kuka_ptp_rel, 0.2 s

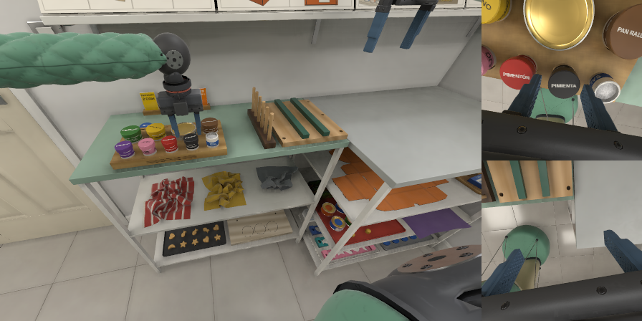R joints 16 119 5 115 124 -96 25, 505 -542 309, 0 0 -100, 0 -100 0, 110. L joints 106 27 -95 112 104 -87 76, 648 -42 85, 0 0 -100, -14 -99 0, 55. Torso joints 482. Base. Camera 138 -32 398, 70 -25 -67, -34 -94 0

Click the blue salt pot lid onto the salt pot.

R: PTP_REL {A1 -0.12, A2 0.06, A3 0.08, A4 -0.03, A5 0.03, A6 0.03, A7 0.01}
L: PTP_REL {A1 0.41, A2 1.33, A3 0.52, A4 -1.96, A5 0.64, A6 -1.35, A7 -3.08}
